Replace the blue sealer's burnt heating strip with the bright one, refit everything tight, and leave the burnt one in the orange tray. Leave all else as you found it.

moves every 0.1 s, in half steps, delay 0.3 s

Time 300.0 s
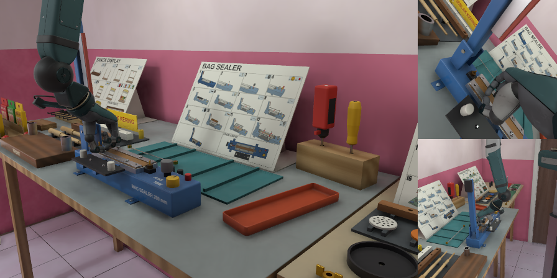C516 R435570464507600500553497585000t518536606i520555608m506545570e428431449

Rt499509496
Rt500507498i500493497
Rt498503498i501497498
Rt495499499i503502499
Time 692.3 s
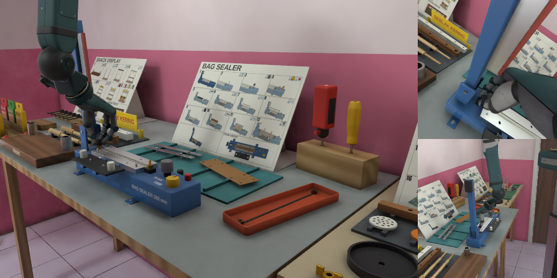C516 R426565477485598512571502570006t515537624i525558626m506558625e420426454

R497512499498500501500
hold
hold
R497502499t503516495i498489496m500494498
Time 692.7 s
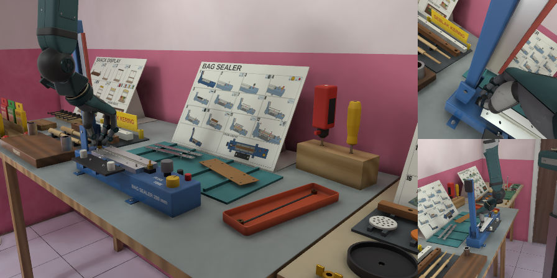C516 R426566477485598513571502570006t515536624i523558625m506557624e420427454

R497496499t501505499i499496499m500498500
R497496499t500499500i500501500m500501500
R497496499t500497500i500503500m500503500
Rt500496499i500505499m500505499
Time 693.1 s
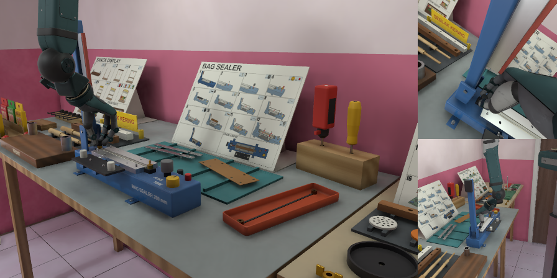C516 R426566477485598512571502570006t515536624i523558625m506558624e420426454

Rt500491500i500508500m500509500
Rt500493500i500507500m500510500
Ri500504500m500504501
hold
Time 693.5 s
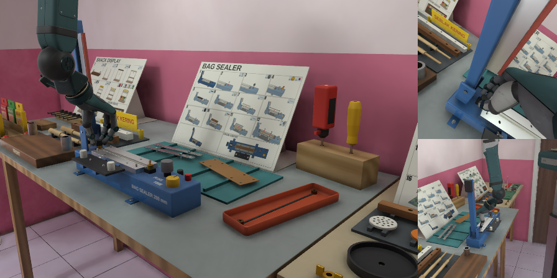C516 R426565477484598512571503570013t515533624i523561626m506561625e420426454

Ri500499500
R502498499
R509480500500502500500
R523464498500506500500
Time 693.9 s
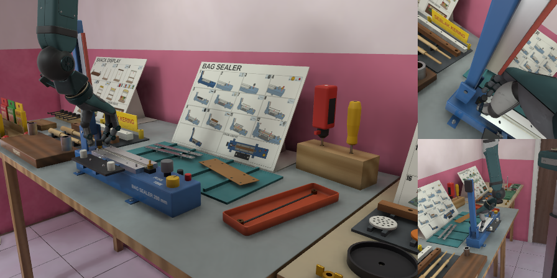C516 R426565477484598512571503570026t515527624i523567625m506567625e420425454

R557468495499512498500
R588484490499516498500
R604500482496514495500
R608508476494510492500
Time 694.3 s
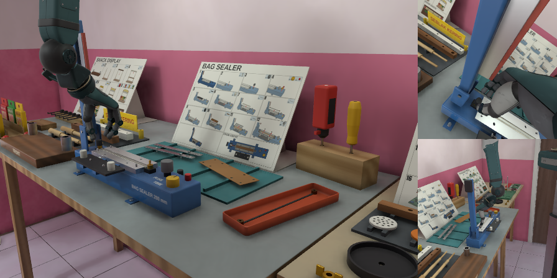C516 R429561477485598512573503568025t515526624i523567625m506567625e421422453

R607514469492506488500
R605516466490504489500
R607518465488502488500
R605520466490500487500
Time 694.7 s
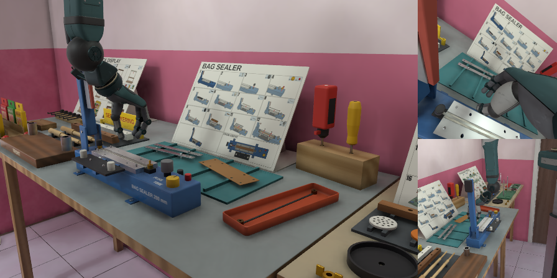C516 R450561473490599510579502561025t515526624i523567625m506567625e431420445

R595534471490500489500
R580546478492500493500
R551554487
R524550495498500496500
